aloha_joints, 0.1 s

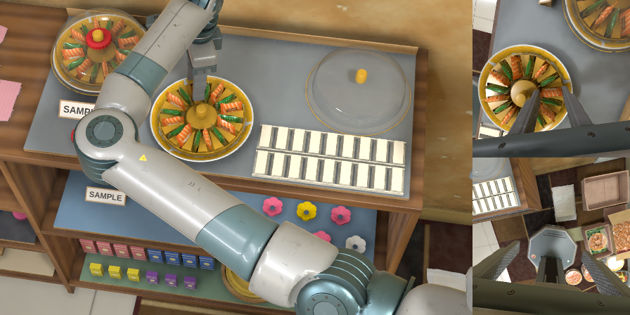R joints 114 5 -67 110 -59 103 -66, 356 64 1145, 0 0 -100, 0 -100 0, 128. L joints -35 93 36 90 89 -95 134, 442 708 899, -6 6 -100, 74 67 0, 44. Torso joints 609. Base. Camera -352 167 2213, 44 25 -86, 47 -88 -1
[-0.606, 1.627, 0.629, 1.567, 1.552, -1.650, 2.332, 0.34, 1.984, 0.088, -1.178, 1.928, -1.023, 1.791, -1.156, 1.00, 0.609, 0.000, 0.000, 0.000]

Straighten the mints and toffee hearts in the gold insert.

[-0.660, 1.616, 0.712, 1.566, 1.549, -1.669, 2.326, 0.33, 1.985, 0.087, -1.177, 1.926, -1.022, 1.792, -1.157, 1.00, 0.608, 0.000, 0.000, 0.000]
